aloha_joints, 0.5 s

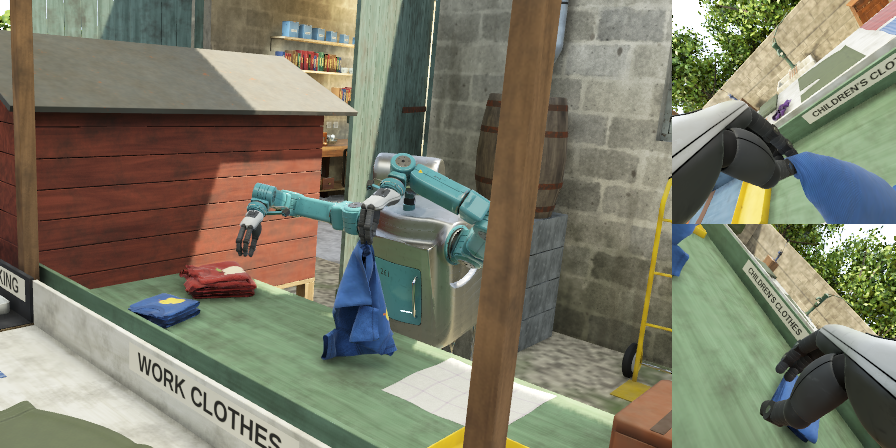R joints 93 86 -61 122 90 -53 10, 519 -313 179, 23 13 -97, 85 46 26, 38, tips 15 20 124, 21 74 125, 4 73 125. L joints 139 44 -82 110 71 -102 75, 553 222 339, 24 7 -97, -92 -29 -25, 0, tips 13 -42 123, 21 -54 126, 4 -52 124. Torso joints 166. Base. Camera 1768 1348 718, -68 -70 -20, -72 69 6
[2.419, 0.777, -1.434, 1.922, 1.247, -1.787, 1.314, 0.00, 0.013, -0.042, 0.123, 0.021, -0.054, 0.126, 0.004, -0.052, 0.124, 1.626, 1.500, -1.067, 2.136, 1.572, -0.923, 0.181, 0.40, 0.015, 0.020, 0.124, 0.021, 0.074, 0.125, 0.004, 0.073, 0.125, 0.166, 0.000, 0.000, 0.000]

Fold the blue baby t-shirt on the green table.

[2.330, 0.679, -1.487, 1.925, 1.194, -1.707, 1.398, 0.00, 0.018, -0.065, 0.113, 0.019, -0.035, 0.117, 0.005, -0.046, 0.121, 1.627, 1.608, -1.049, 2.186, 1.698, -0.907, 0.075, 0.40, 0.015, 0.020, 0.124, 0.021, 0.074, 0.125, 0.004, 0.073, 0.125, 0.167, 0.000, 0.000, 0.000]
